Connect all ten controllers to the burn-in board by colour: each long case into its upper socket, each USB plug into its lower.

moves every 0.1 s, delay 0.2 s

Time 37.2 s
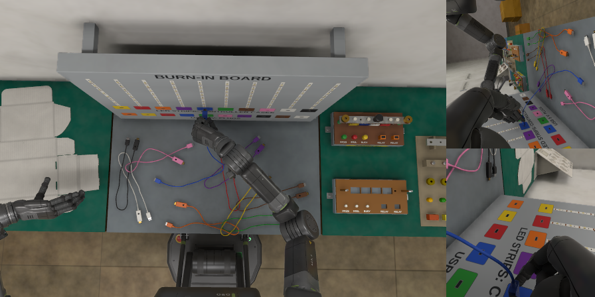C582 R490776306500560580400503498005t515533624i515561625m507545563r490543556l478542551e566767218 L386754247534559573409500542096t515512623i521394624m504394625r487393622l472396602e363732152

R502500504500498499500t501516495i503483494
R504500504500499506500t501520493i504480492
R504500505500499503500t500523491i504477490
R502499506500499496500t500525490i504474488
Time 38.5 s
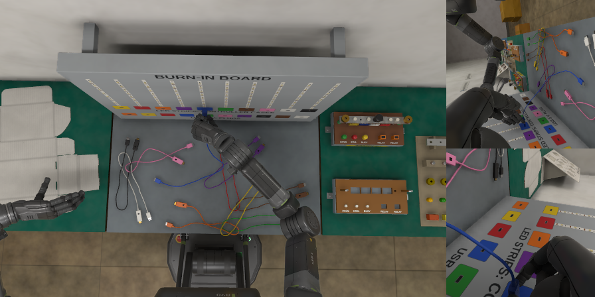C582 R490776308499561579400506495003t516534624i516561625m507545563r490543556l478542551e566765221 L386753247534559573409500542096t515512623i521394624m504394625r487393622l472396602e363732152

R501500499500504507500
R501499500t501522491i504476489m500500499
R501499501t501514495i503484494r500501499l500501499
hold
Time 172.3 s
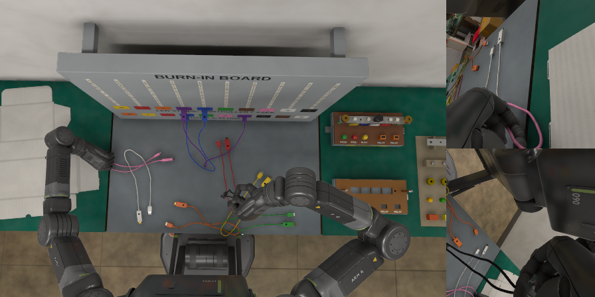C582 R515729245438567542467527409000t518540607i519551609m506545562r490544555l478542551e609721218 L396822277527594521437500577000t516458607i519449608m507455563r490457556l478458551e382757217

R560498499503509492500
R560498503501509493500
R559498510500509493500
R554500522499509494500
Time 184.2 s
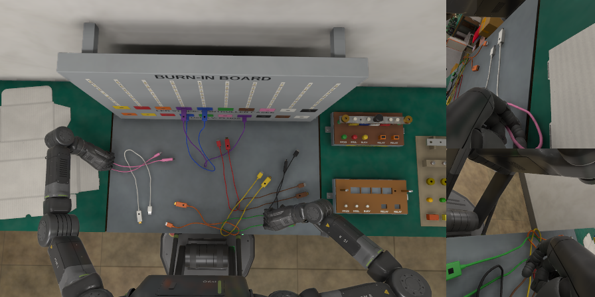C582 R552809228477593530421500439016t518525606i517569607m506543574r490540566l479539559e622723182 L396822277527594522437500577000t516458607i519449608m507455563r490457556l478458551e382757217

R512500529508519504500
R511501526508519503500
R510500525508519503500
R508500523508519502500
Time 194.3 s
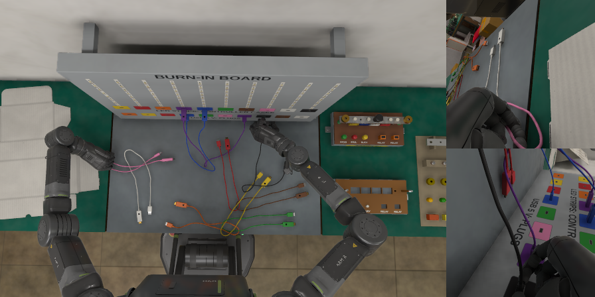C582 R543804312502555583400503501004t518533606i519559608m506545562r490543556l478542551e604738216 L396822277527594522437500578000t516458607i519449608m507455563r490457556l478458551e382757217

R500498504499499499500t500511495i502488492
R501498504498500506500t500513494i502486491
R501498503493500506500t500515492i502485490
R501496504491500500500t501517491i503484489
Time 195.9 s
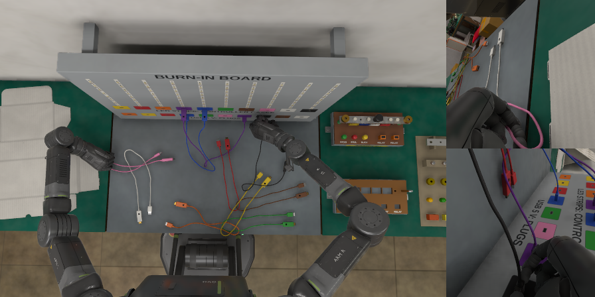C582 R542803313503562579400507499004t520532606i519559607m506545562r490543556l478542551e602727225 L396822277527594522437500578000t516458607i519449608m507455563r490457556l478458551e382757217

R501500506504500500500
R501498506495500500500
R501497506493501500500
Rt499517490
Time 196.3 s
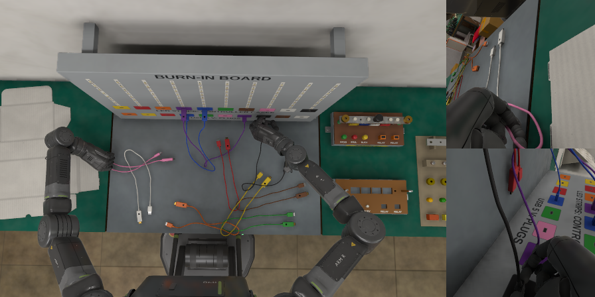C582 R542804313503553585400507499004t520532606i519559607m506545562r490543556l478542551e603738218 L396822277527594522437500577000t516458607i519449608m507455563r490457556l478458551e382757217

hold
hold
hold
hold
hold
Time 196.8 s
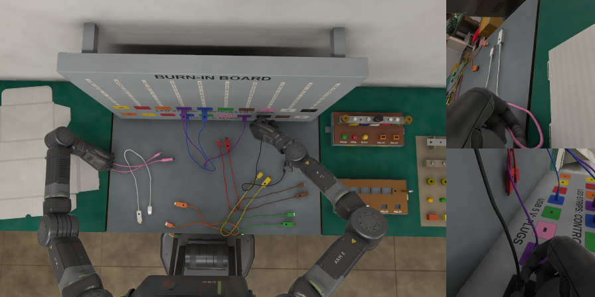C582 R542804313503557582400507500004t520533606i519559607m506545562r490543556l478542551e603732221 L396822277527594522437500577000t516458607i519449608m507455563r490457556l478458551e382757217

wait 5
R500497507495500500500
R501497507492500500500
R501498507497500500500
R500500507506500500500
R500502507513500499500
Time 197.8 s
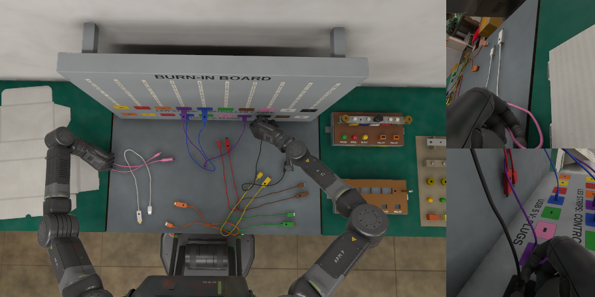C582 R542803313503562579400507499004t520533606i519559607m506545562r490543556l478542551e602728224 L396822277527594522437500577000t516458607i519449608m507455563r490457556l478458551e382757217

R501502507513500499500
R501500508506500500500
R501498509496500500500
R500496510489501500500
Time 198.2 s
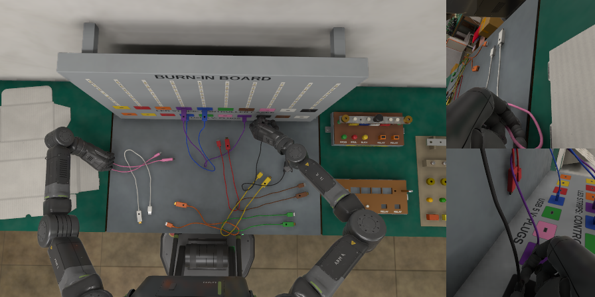C582 R542804314503552586400507499005t520532606i519559607m506545562r490543556l478542551e603738218 L396822277527594522437500578000t516458607i519449608m507455563r490457556l478458551e382757217

R500495510487501500500
R500497510495501500500t500518490i503483490
R500499510505500500500
R500503507512500500500
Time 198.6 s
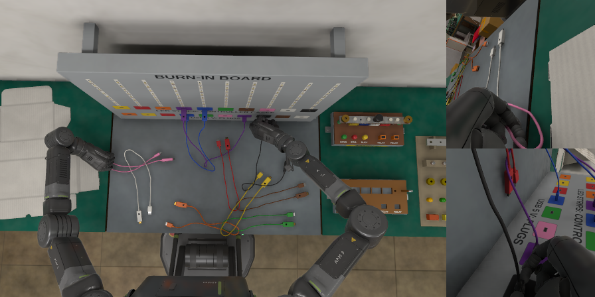C582 R542804314503561579400507499005t520532606i519559607m506545562r490543556l478542551e602729224 L396822277527594522437500578000t516458607i519449608m507455563r490457556l478458551e382757217

R501502505513500500500
R501500505505500500500
R501498506496501499500
R501497506493501499500
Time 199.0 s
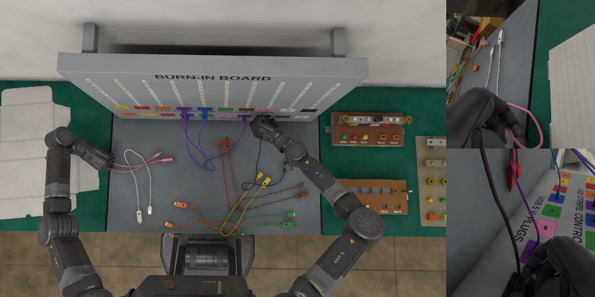C582 R542804315503553585400507499004t521532606i518559607m506545562r490543556l478542551e602737220 L396822277527594522437500578000t516458607i519449608m507455563r490457556l478458551e382757217

hold
hold
hold
hold
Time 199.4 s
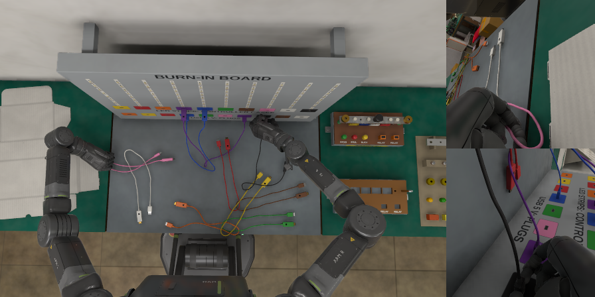C582 R542804315504557582400508499004t521532606i518559607m506545562r490543556l478542551e602732223 L396822277527594522437500577000t516458607i519449608m507455563r490457556l478458551e382757217

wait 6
R501497506495500501500
R501497507491501501500
R501497507497501500500
R501499506507500500500
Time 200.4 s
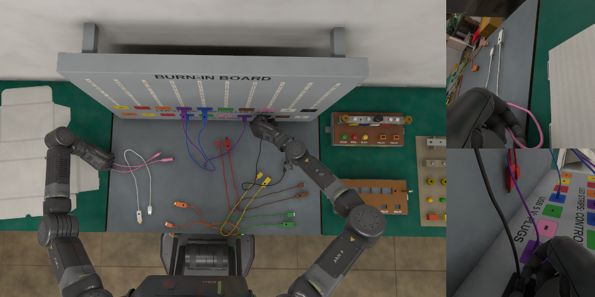C582 R542804315503559581400507499004t521532606i518559607m506545562r490543556l478542551e601731224 L396822277527594522437500578000t516458607i519449608m507455563r490457556l478458551e382757217

R500502504513499500500
R501502504513500500500
R501501505505500500500
R501499506496501500500
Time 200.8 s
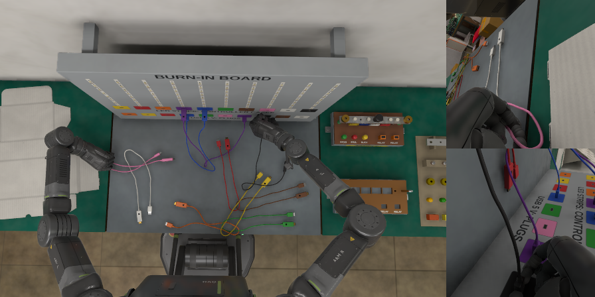C582 R542803316503556583400507499004t521532606i518559607m506545562r490543556l478542551e602734222 L396822277527594522437500578000t516458607i519449608m507455563r490457556l478458551e382757217

R500498507489501500500
R500497508487501500500
R501498508495500500500t498518490
R501500507505500500500
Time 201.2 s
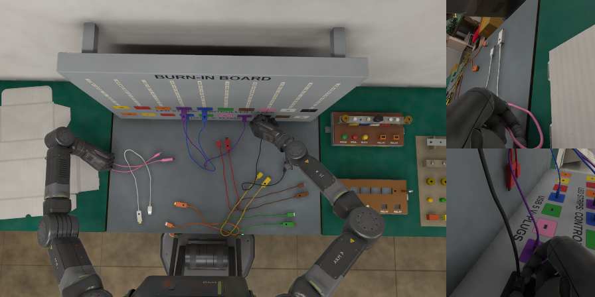C582 R542804316503557582400507499005t521532606i518559607m506545562r490543556l478542551e601733223 L396822277527594522437500577000t516458607i519449608m507455563r490457556l478458551e382757217

R501501507513500500500
R501502507513500500500t499518490
R501500508504500500500
R501499508495501500500
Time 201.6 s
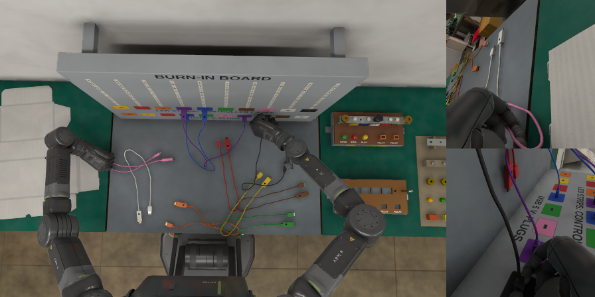C582 R542804316503556583400507499005t521532606i518559607m506545562r490543556l478542551e601734222 L396822277527594522437500578000t516458607i519449608m507455563r490457556l478458551e382757217

R501498508493501499500
R501499508
hold
hold
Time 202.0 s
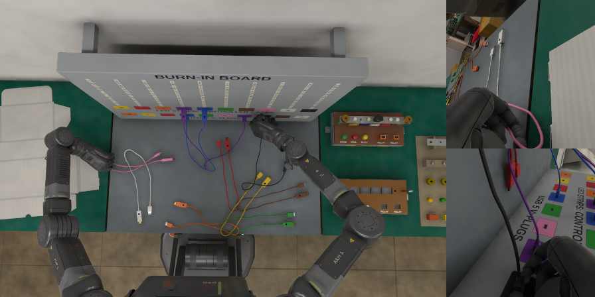C582 R542804316504557582400508499005t521532606i518559607m506545562r490543556l478542551e601732223 L396822277527594522437500577000t516458607i519449608m507455563r490457556l478458551e382757217

hold
hold
R501499504
R500499500
R500499499
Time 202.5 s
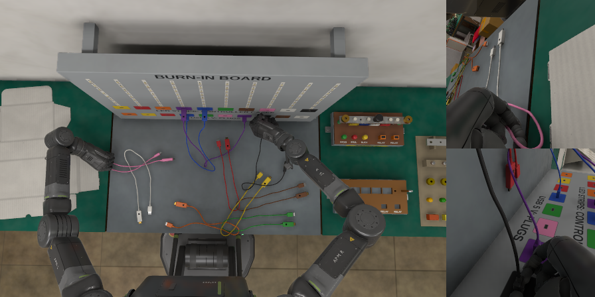C582 R542804316504557582400508499005t521532606i518559607m506545562r490543556l478542551e601732223 L396822277527594522437500577000t516458607i519449608m507455563r490457556l478458551e382757217

hold
hold
hold
Rt499512494i502489494
Rt500503499i501497499
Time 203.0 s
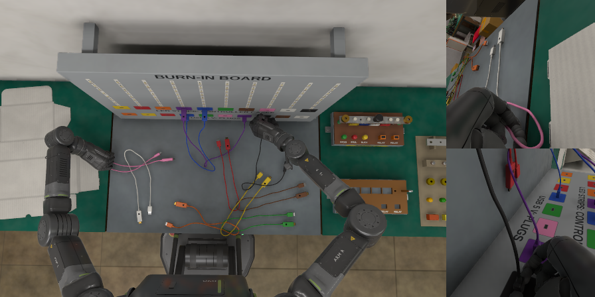C582 R542804316504557582400508500004t521532607i518559607m506545562r490543556l478542551e602732223 L396822277527594522437500577000t516458607i519449608m507455563r490457556l478458551e382757217

Rt500499500i500501500
Rt500498500i500502500
Rt500497501i500502500
Rt500497501i500503500
Rt499496500i499505500m500499503r500499502l500499501
Rt498498499m500499506r500500504l501497503
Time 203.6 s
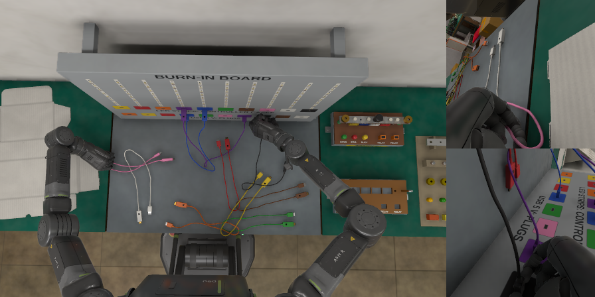C582 R542804316504557582400508500007t521530607i518561607m506545562r490543556l478542551e602732223 L396822277527594521437500577000t516458607i519449608m507455563r490457556l478458551e382757217

Rt497500499r500499504l500498505
Rm500500506r500497504l500499503
R500499497500500501500m500500506r500497504l500500502
R501500491500500503500m500499505r500499504l501500502
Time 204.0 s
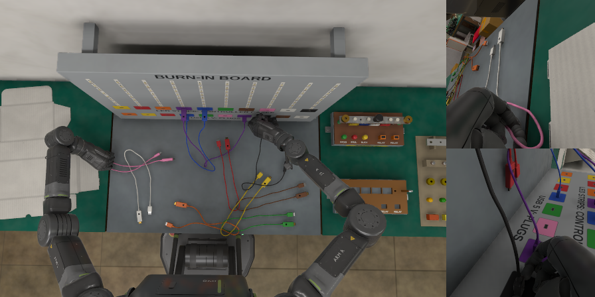C582 R542804316504557582400508500012t519527607i517565608m506544568r490543559l479539554e602732223 L396822277527594522437500577000t516458607i519449608m507455563r490457556l478458551e382757216

R501501485499501505500r500501503
R502501482499501505500r500500502l500500502
R501500484499501505500r500500502l500500502
R501500490
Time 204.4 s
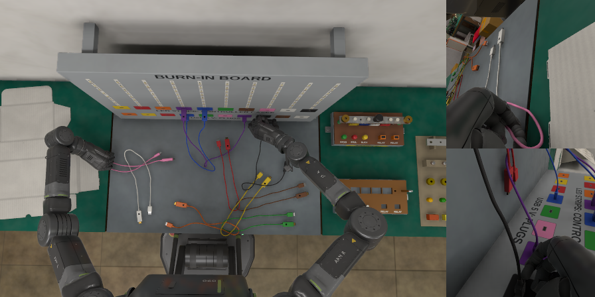C582 R542804312502558581400503500011t518528606i517566608m506543574r490541564l479539557e604734218 L396822277527594521437500577000t516458607i519449608m507455563r490457556l478458551e382757216

Rl500500501
Rl500500501
hold
hold
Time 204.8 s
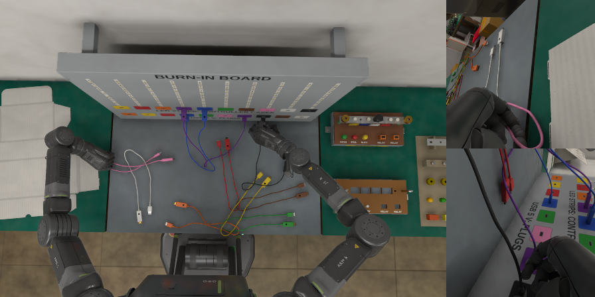C582 R543804309501559581400500501011t518528606i517566608m506543574r490540566l478539559e605736216 L396822277527594522437500577000t516458607i519449608m507455563r490457556l478458551e382757217

hold
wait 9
R499499499t500505500i501495500
hold
R499499499i501495500
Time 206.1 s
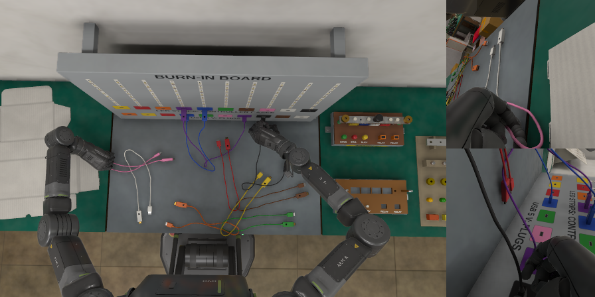C582 R543804309501559581400500501011t518528606i517566608m506543574r490540566l478539560e605736216 L396822277527594522437500577000t516458607i519449608m507455563r490457556l478458551e382757217

Rt500502500i500495500
R500499500i500495500
R500499501t500502500i500495500
R501498503t500503500i501495500
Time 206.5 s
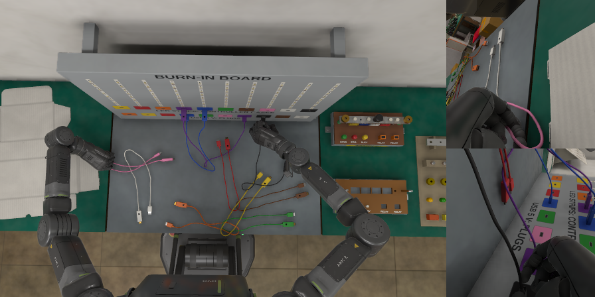C582 R542804309501559581400500501003t518533606i518560608m506543574r490540566l478539560e605736216 L396822277527594522437500577000t516458607i519449608m507455563r490457556l478458551e382757217

R501498503t500503500i501495500
R502498503t500503500i501495500
R501498504t500499500i500499500
R501498505t500507496i501493495m500500499r500500498l501500499
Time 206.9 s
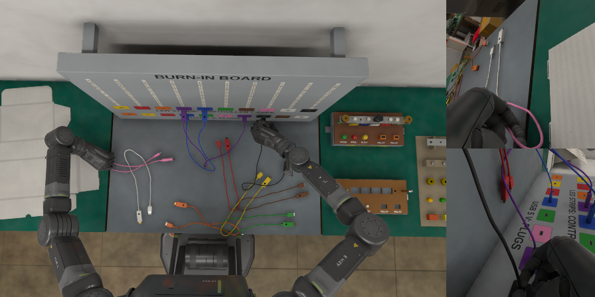C582 R543804310500559581400500501000t518536606i519554608m506543574r490540566l478539560e605736217 L396822277527594522437500577000t516458607i519449608m507455563r490457556l478458551e382757217

R501498507t501514492i502487491m500500497r500500497l501500497
R502498508t502519489i504483488
R502497509m500500497r500500497l501500497
Rm500500497r500500497
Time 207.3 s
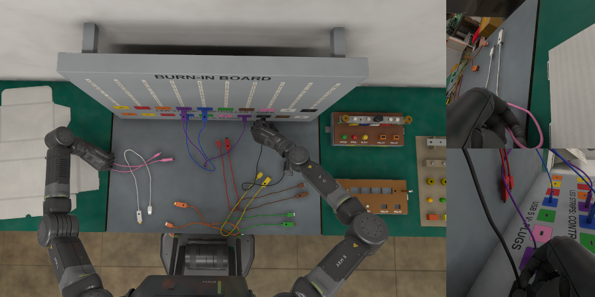C582 R542804310500559581400500500000t518536606i519553608m506543573r490540564l479539558e604736217 L396822277527594522437500578000t516458607i519449608m507455563r490457556l478458551e382757217

Rm500500497l500500498
Rm500500497r500500497l500500498
hold
Rm500500497r499500497l500501498
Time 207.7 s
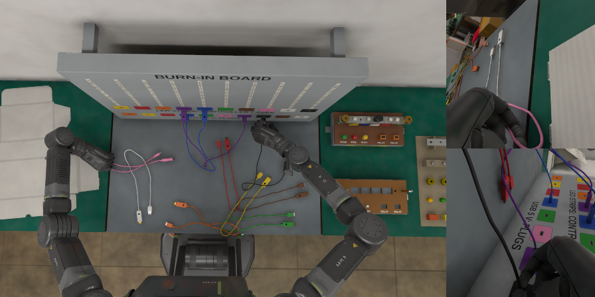C582 R542805310500559581400500500000t518536606i519553608m507543568r491540560l479539555e604736217 L396822277527594522437500578000t516458607i519449608m507455563r490457556l478458551e382757217

hold
R502497511
R502497512m500501498r500501499l500501499
R502497514
hold
R503497514m500501499r500501499l500501499
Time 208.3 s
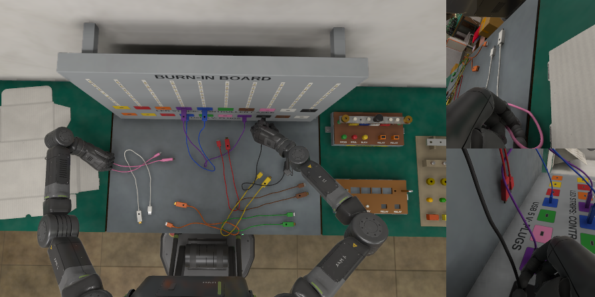C582 R542805310500559581400500500000t518536606i519553608m507544564r490540558l478540552e604736218 L396822277527594522437500578000t516458607i519449608m507455563r490457556l478458551e382757217

hold
hold
R503496515r500502499
R503496516
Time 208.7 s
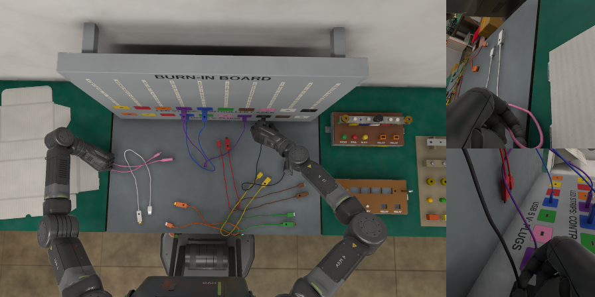C582 R542805310500559580400500500000t519536606i519553608m507545563r490542557l478542551e604736218 L396821277527594522437500578000t516458607i519449608m507455563r490457556l478458551e382757217

R504496518
R505497515
R505497515
hold
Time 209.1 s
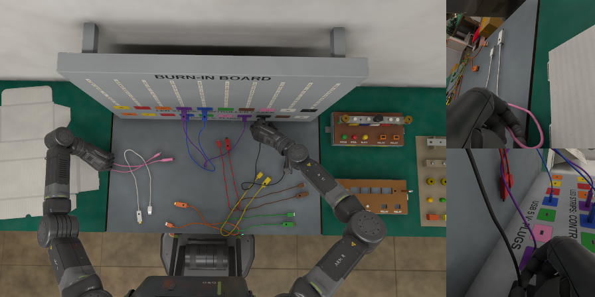C582 R542805312499559580400499500000t521537605i519553606m507545563r490543556l478542551e603736219 L396822277527594522437500578000t516458607i519449608m507455563r490457556l478458551e382757217

hold
R505497507
R505497501
R505498498
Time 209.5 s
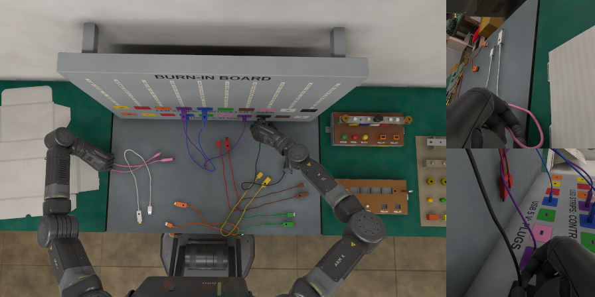C582 R541805312499559580400499500000t521537605i519553606m507545563r490543556l478542551e603736219 L396822277527594522437500577000t516458607i519449608m507455563r490457556l478458551e382757217

R505498497
hold
R504498499
hold
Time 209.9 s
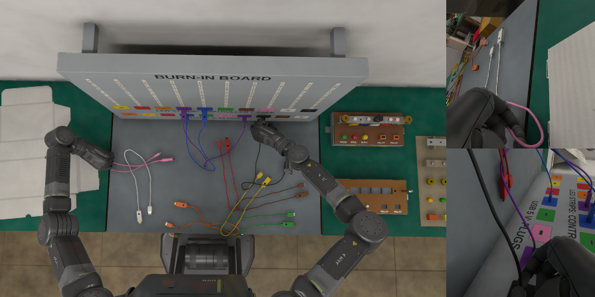C582 R542804311500559581400500500000t520538606i519553608m507545563r490543556l478542551e604736218 L396822278527594521437500577000t516458607i519449608m507455563r490457556l478458551e382757217

R503499500
Rt500517489i504482487
hold
hold
hold
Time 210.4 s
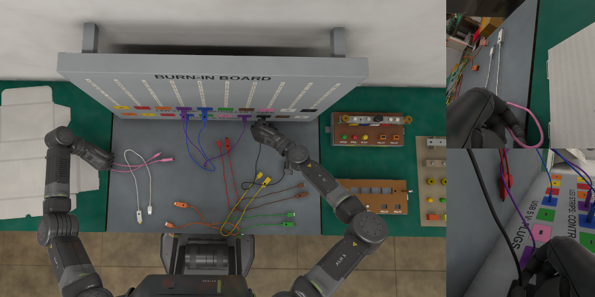C582 R542804311500559581400500500000t520538606i519553608m507545563r490543556l478542551e604736218 L396822277527594522437500577000t516458607i519449608m507455563r490457556l478458551e382757216

hold
Rt501513492i503485490
Rt500509495i502489493m500500499
Rt500506497i502491495
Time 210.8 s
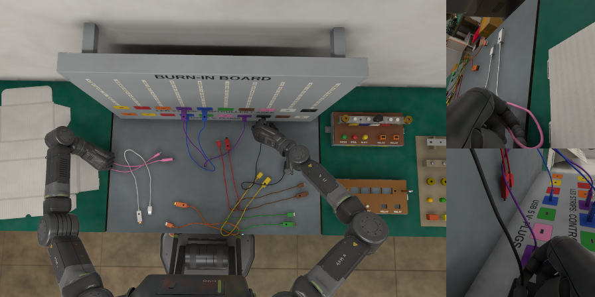C582 R543804311500559581400500501000t519539605i519552608m507545563r490543556l478542551e604736217 L396822277527594521437500578000t516458607i519449608m507455563r490457556l478458551e382757217

hold
Rt500508496
Rt501510495i503489493m500500501
Rt501512494i503487492
Rt501513493i503487491
